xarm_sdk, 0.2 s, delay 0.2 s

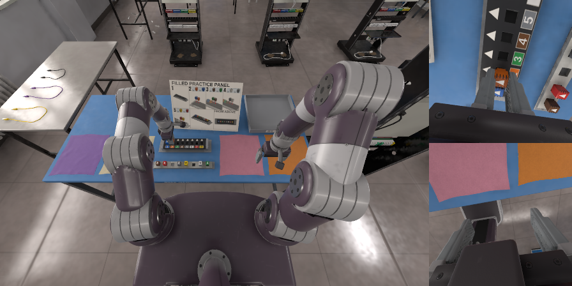R 318 -246 201, -1 0 -100, 0 -100 0, 94. L 506 250 66, 0 1 -100, -100 1 0, 21. Base. Camera 11 0 852, 52 0 -85, 0 -100 0
right.set_servo_cartesian([317.8, -246.0, 201.0, 179.9, 0.5, 0.0])
right.set_gripper_position(850)
left.set_servo_cartesian([506.4, 250.2, 65.7, -179.7, 0.3, -90.5])
left.set_gripper_position(187)
base.move(0.0, 0.0, 0.0)

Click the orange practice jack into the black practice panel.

right.set_servo_cartesian([318.0, -246.0, 200.9, 179.9, 0.5, 0.0])
left.set_servo_cartesian([506.4, 250.7, 55.9, -179.7, 0.4, -90.5])
left.set_gripper_position(0)
base.move(-0.1, 0.0, 0.0)
